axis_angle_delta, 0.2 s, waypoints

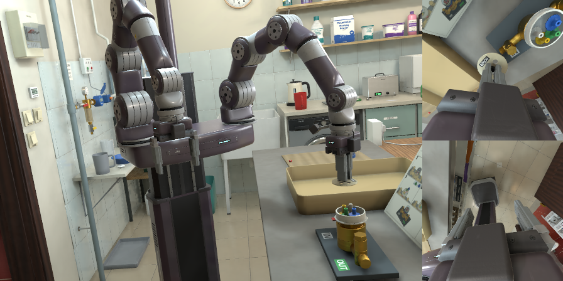R 311 -160 1133, 0 0 -100, 0 -100 0, 94. L 463 282 1032, -1 1 -100, 13 -99 -1, 10. Base. Camera 1275 -517 1394, -88 42 -20, 45 89 -11

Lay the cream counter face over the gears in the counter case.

right position: 0.0 0.0 0.0; rotation: 0.68 0.73 -0.05 0.1
left position: 4.9 -4.1 0.3; rotation: -0.13 -0.11 -0.99 4.1; gripper: 0.0
base: 0.0 0.0 0.0
